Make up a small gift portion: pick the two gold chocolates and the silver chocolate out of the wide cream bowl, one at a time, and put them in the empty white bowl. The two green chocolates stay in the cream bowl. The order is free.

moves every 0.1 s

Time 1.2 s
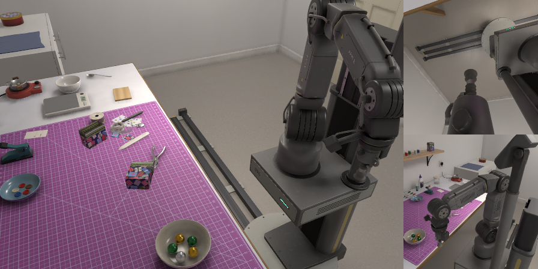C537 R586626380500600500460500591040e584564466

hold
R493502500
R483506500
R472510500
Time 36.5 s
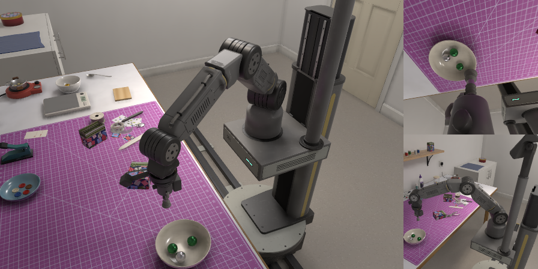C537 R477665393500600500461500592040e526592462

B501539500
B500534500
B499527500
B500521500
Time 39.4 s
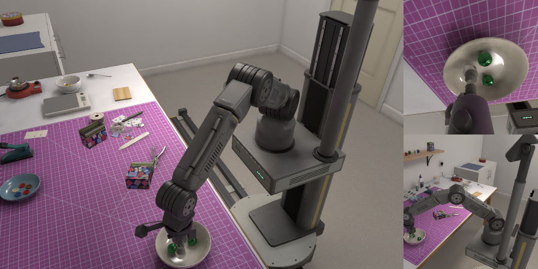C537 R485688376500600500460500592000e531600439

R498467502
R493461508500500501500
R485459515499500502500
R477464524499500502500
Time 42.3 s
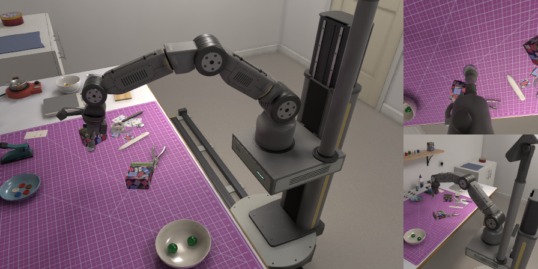C537 R409663456477597490459500591000e504596479

B500491500
B500484500
B500478500
B500471500
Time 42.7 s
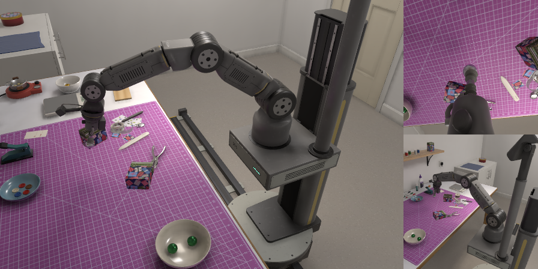C537 R407663461477597490459500591000e502596484

B500466500
B500460500
B500455500
B500450500
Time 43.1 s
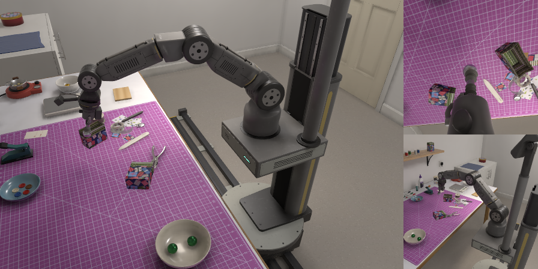C537 R399663480477597490459500591000e495596500

B500446500
B500442500
B500438500
B500435500
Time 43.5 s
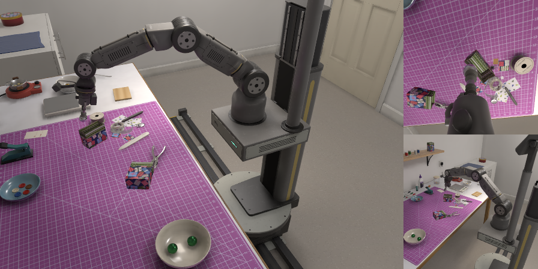C537 R388663504477597490459500591000e484596523

B500432500
B500430501
B500429501
B500429500
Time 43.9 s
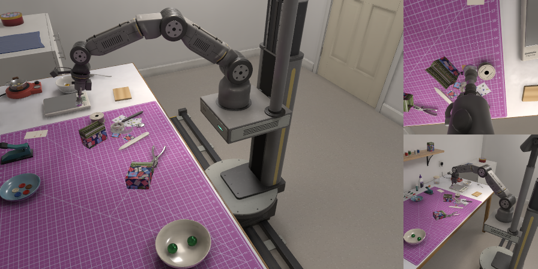C537 R376663532477597490459500591000e472596551

B500428500
B500428500
B499429500
B499431500
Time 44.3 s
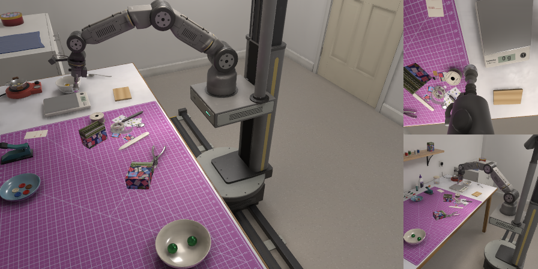C537 R363663561477597490459500591000e459596580

B500433500
B500435500
B500438500
B500442500
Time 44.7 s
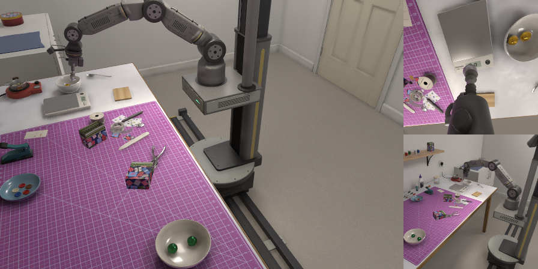C537 R353663584477597490459500591000e447596607

B500447500
B500451500
B500456500
B500461500
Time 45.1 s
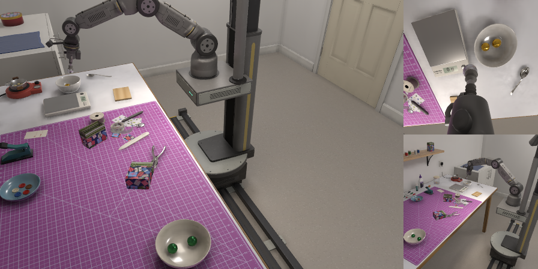C537 R343663606477597490459500591000e438596627

B500467500
B500473500
B500479500
B500485500
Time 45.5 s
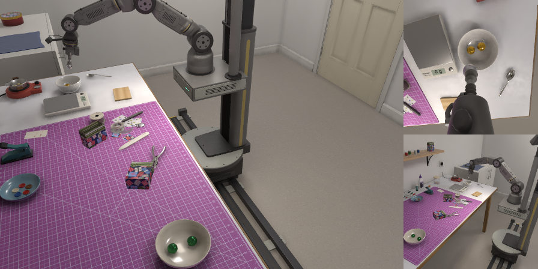C537 R339663615477597490459500591000e433596638

B500492500
hold
hold
hold
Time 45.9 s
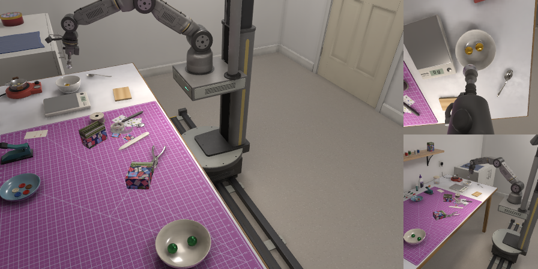C537 R338663617477597490459500591000e433596640

hold
R499511503
R498524505
R498536506500501499500
R498543505
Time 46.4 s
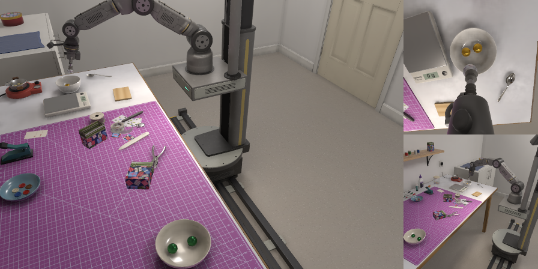C537 R337673619478597490459500591000e430599640

R499543503
R500538501
R500528500
R500519500
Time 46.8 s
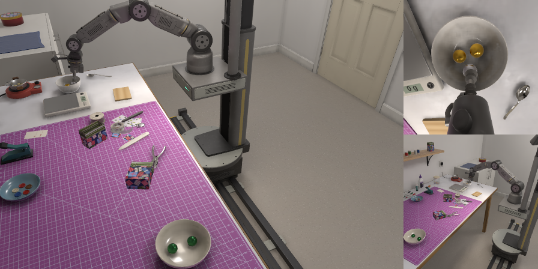C537 R337689619478597490459500591000e426605640

R500511500
R500506500500500500530
R500503500
hold
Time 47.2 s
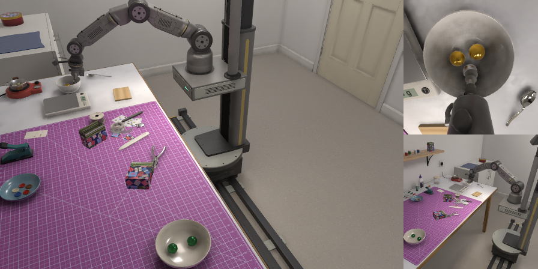C537 R337692619478597490459500591000e425606640

hold
hold
hold
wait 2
R500493500
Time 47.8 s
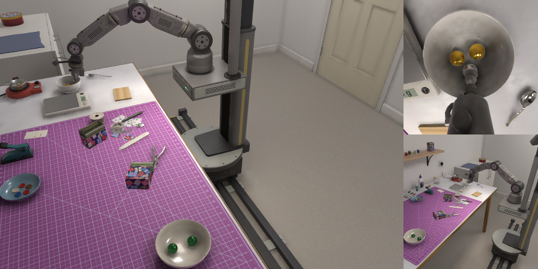C537 R337692619478597490459500591040e425606640

R500484500
R500474500
R500467500
R500460500
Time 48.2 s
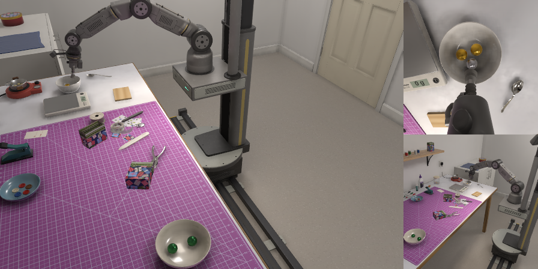C537 R337680619478597490459500591040e428602640

R499458500
R499460499
R498466499
R498476499
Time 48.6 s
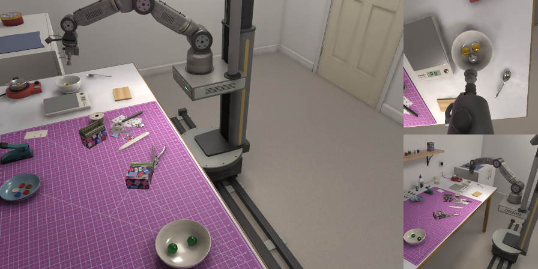C537 R337665619478597490459500591040e431597641

R497485499
R498492499
hold
hold
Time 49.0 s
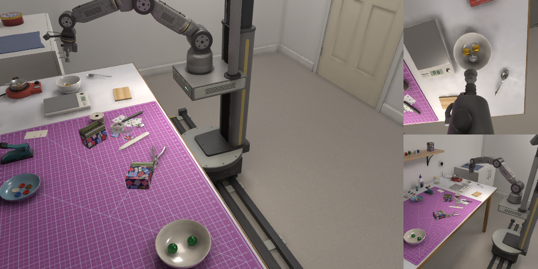C537 R336661619478597490460500591040e431597641

hold
hold
hold
hold
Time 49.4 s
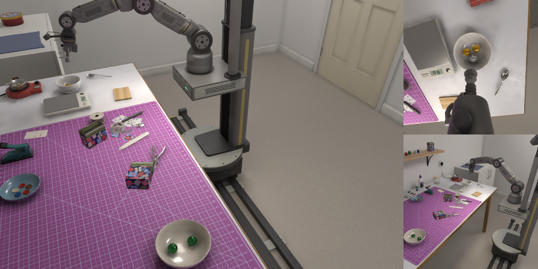C537 R336661619478597490459500591040e431597641

hold
hold
hold
hold
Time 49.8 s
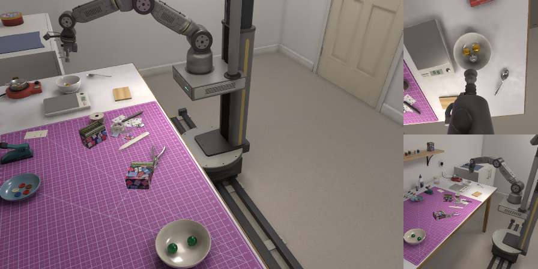C537 R336661619478597490459500591040e431597641

done
